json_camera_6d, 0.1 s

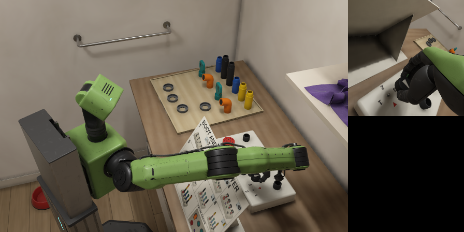R 306 223 1320, -4 71 70, -67 -54 51, 26, tips 16 26 124, 24 67 125, 7 67 125, -10 43 56. Base. Camera 1187, -2 -75 -67
{"arm": {"position": [0.306, 0.223, 1.320], "rotation": [-0.742, 0.450, -0.496, -0.669, -0.542, 0.509], "gripper": 0.026, "thumb": [0.016, 0.026, 0.124], "index": [0.024, 0.067, 0.125], "middle": [0.007, 0.067, 0.125], "ring": [-0.010, 0.043, 0.056]}, "base": [0.000, 0.000, 0.000]}

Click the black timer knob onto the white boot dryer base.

{"arm": {"position": [0.304, 0.249, 1.336], "rotation": [-0.699, 0.511, -0.500, -0.714, -0.531, 0.455], "gripper": 0.012, "thumb": [0.017, 0.039, 0.121], "index": [0.023, 0.061, 0.123], "middle": [0.006, 0.060, 0.123], "ring": [-0.010, 0.042, 0.056]}, "base": [0.000, 0.000, 0.000]}
